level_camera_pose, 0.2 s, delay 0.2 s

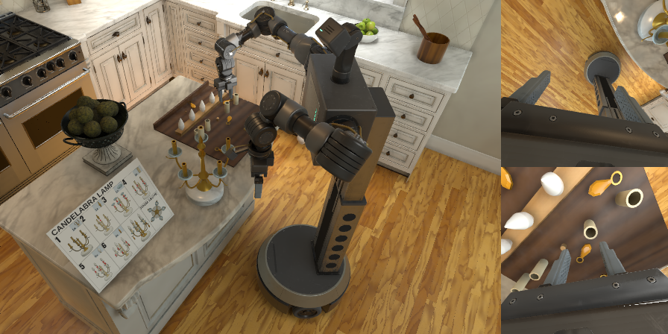R -86 1222 1659, 1 100 0, 85 0 53, 50. L 53 900 799, 0 100 0, -4 0 100, 110. Base. Camera 1341, 3 73 69, 100 -4 0
R479806665501600500585500553050 L513725450500600500496500600110 B500500500

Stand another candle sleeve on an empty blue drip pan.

R480809670500600500585500553050
